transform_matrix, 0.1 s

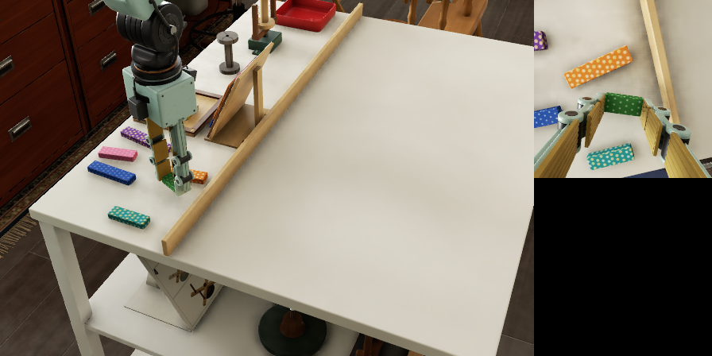R 747 -197 859, 1 0 -100, -48 -88 -1, 54. Base. Camera -192 -751 1716, 73 27 -63, 33 -94 -2
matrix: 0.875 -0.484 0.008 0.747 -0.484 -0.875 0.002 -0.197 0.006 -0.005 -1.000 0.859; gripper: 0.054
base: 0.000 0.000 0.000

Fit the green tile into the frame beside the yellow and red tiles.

matrix: 0.799 -0.601 -0.001 0.779 -0.601 -0.799 -0.001 -0.179 -0.001 0.001 -1.000 0.876; gripper: 0.049
